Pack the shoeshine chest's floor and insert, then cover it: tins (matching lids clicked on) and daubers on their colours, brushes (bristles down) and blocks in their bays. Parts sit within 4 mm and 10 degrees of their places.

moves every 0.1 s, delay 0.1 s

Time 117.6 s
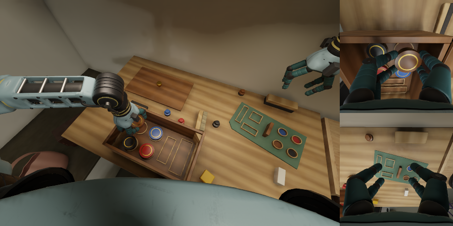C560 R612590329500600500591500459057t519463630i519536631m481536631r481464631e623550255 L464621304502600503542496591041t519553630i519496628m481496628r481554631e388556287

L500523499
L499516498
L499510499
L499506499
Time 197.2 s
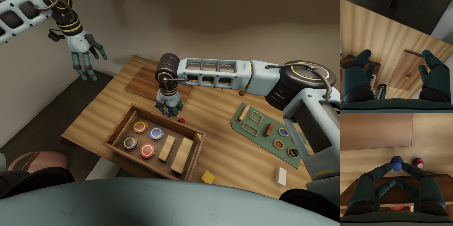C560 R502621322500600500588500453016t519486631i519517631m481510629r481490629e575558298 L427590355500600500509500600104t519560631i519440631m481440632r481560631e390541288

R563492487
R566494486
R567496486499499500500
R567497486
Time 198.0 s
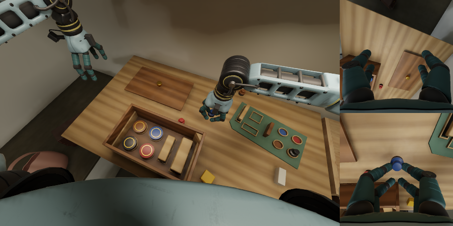C560 R547617314499600500589501455015t519486631i519517631m481511629r481490629e612554274 L427590355500600500509500600104t518560631i519440631m481440632r481560631e389541288

R567498486
R567497486500499499500
R567498486
R567498486500498499500
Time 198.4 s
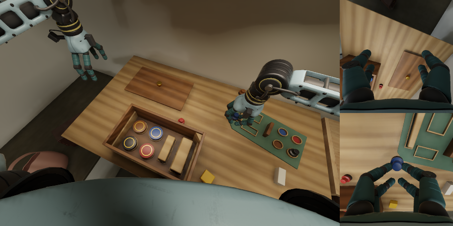C560 R570617309499600500590501457015t519486631i519517631m481511629r481490629e623552254 L427590355500600500509500600104t519560631i519440631m481440632r481560631e389541288

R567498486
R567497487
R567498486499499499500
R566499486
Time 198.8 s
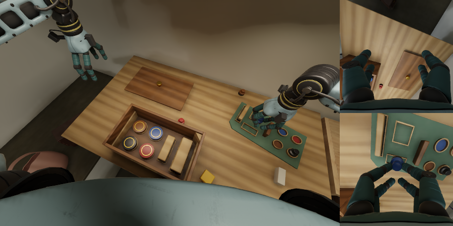C560 R593616305499600500591501458015t519486631i519517631m481511629r481490629e627551236 L427590355500600500509500600104t518560631i519440631m481440632r481560631e389541288

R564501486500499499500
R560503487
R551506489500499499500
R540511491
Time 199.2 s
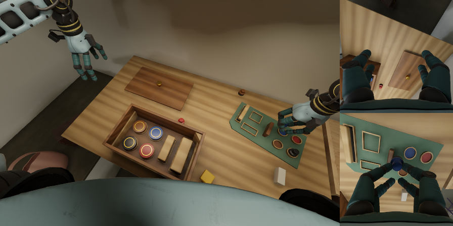C560 R612617301499600500591500459015t519486631i519517631m481511629r481490629e626550227 L427590355500600500509500600104t519560631i519440631m481440632r481560631e389541288

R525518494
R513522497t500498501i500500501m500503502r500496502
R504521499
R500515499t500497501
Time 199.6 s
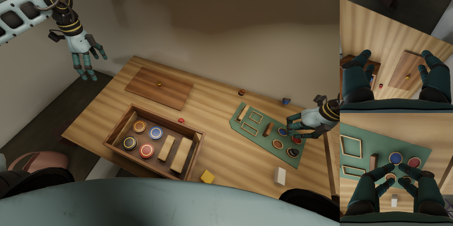C560 R621623299500600499591500459008t519488631i519513630m481512630r481488630e626550224 L427590355500600500509500600104t519560631i519440631m481440632r481560631e389541288

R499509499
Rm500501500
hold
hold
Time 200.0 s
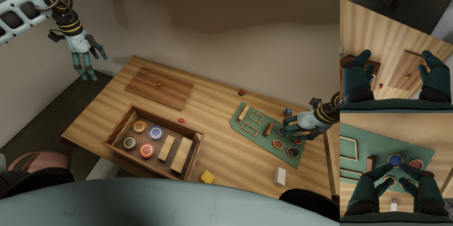C560 R621626299500600499591500459012t519486631i519514631m481514631r481486631e626550225 L427590355500600500509500600104t518560631i519440631m481440632r481560631e389541288

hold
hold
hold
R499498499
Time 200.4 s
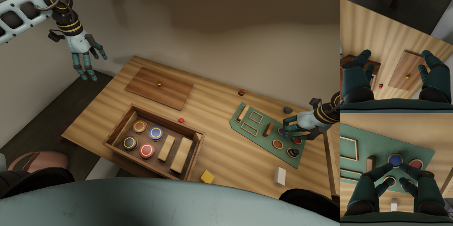C560 R621626299500600500591500459012t519486631i519514631m481514631r481486631e626550225 L427590355500600500509500600104t518560631i519440631m481440632r481560631e389541288

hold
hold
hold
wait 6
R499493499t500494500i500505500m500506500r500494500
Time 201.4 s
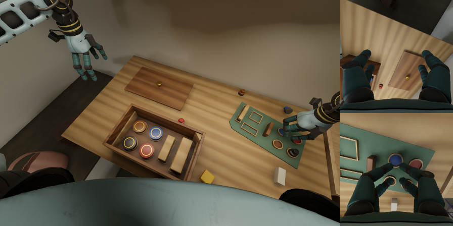C560 R620626299500600500591500459012t519486631i519514631m481514631r481486631e626550225 L427590355500600500509500600104t519560631i519440631m481440632r481560631e389541288

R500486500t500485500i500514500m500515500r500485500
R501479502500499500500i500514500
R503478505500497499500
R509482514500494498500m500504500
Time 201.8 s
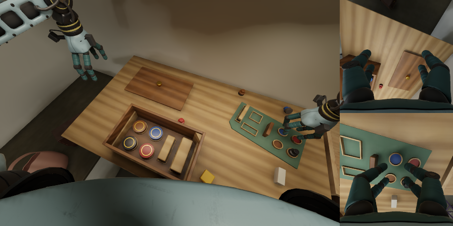C560 R621620300501600500592499460039t519472631i519527631m481527631r481473631e626550225 L427590355500600500509500600104t519560631i519440631m481440632r481560631e389541288

R516488524500489497500
R525495537499483494500
R530501544498478492500
R530506545498478492500e497505547
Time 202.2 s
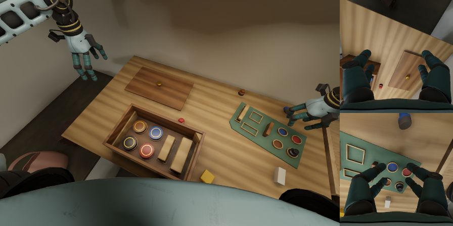C560 R629618311506600499597494477041t519471631i519529631m481528631r481471631e627551236 L427590355500600500509500600104t519560631i519440631m481440632r481560631e389541288

R527510541499480493500e495504544
R521514531499485494500e494502535
R515517521500489495500
R508518510
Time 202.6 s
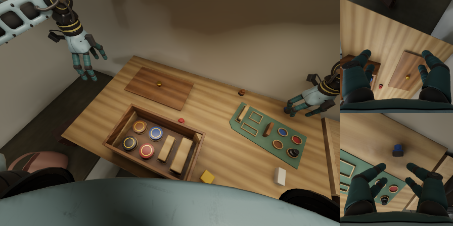C560 R637622323513599498599487497041t519471631i519529631m481528631r481471631e625552248 L427590355500600500509500600104t519560631i519440631m481440632r481560631e389541288

R503516504
R501510500
hold
hold
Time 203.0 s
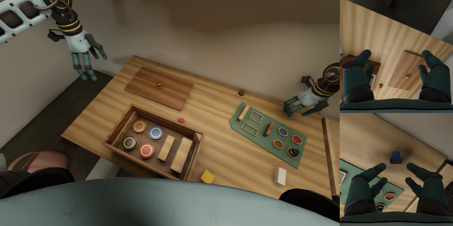C560 R638626324514599499599486499041t519471631i519529631m481528631r481471631e624553250 L426590355500600500509500600104t519560631i519440631m481440632r481560631e389541288

hold
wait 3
R500503498502501502500
R500507498505502504500
R501512498505502505500
